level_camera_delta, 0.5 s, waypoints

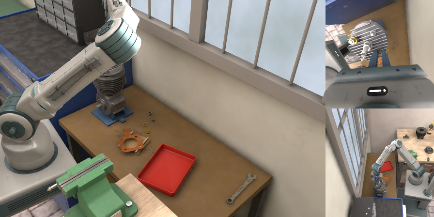R -164 665 1171, -1 100 0, 88 1 48, 12. Base. Camera 943, 1 61 79, 100 -2 0

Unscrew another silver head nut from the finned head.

R500499499501372500488 B500500500
